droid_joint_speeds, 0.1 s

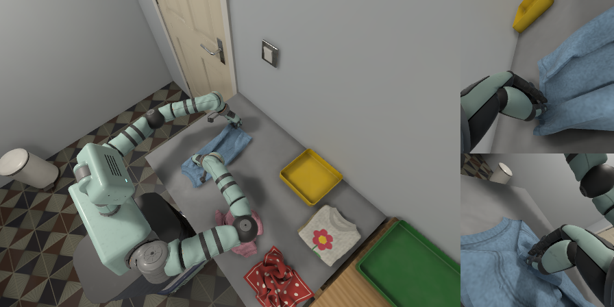R joints 91 44 -70 106 116 -53 -14, 455 60 28, 0 16 -99, -18 97 16, 0, tips 15 36 103, 19 48 106, 4 44 104. L joints 94 38 -61 49 113 -71 -10, 729 110 27, 2 7 -100, -56 83 5, 0, tips 13 -36 103, 19 -46 105, 3 -47 105. Torso joints 123. Base. Camera 354 -458 983, 23 42 -88, 76 -64 -11

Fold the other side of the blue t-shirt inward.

[0.20, -0.06, -0.11, -0.04, 0.01, -0.20, 0.13, 0.85, -0.014, 0.004, 0.001, 0.002, -0.019, -0.001, 0.000, 0.000, 0.000, -0.12, 0.04, 0.17, 0.00, 0.16, 0.09, -0.14, 0.87, 0.001, -0.008, 0.012, 0.000, 0.013, 0.002, 0.004, 0.018, 0.011, 0.000, 0.000, 0.000, 0.00]
